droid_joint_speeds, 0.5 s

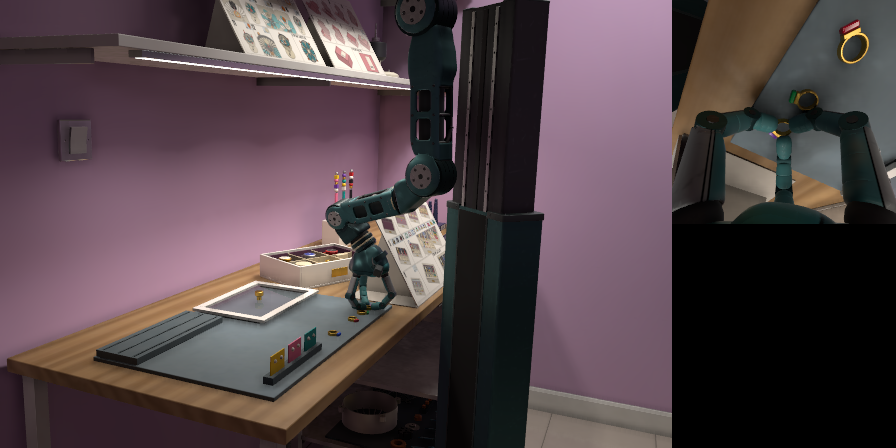R joints 59 -11 83 -13 -110 -19, 132 -132 8, 0 0 -100, 76 -65 0, 16, tips 0 -17 136, 13 8 136, -15 9 136. Torso joints 840. Base. Camera 783 1263 489, -37 -91 -17, -93 37 2

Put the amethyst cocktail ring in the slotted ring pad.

[0.02, 0.15, -0.14, 0.43, -0.07, 0.65, 0.99, 0.000, 0.000, 0.000, 0.000, 0.000, 0.000, 0.000, -0.002, -0.001, 0.000, 0.000, 0.000, 0.000]
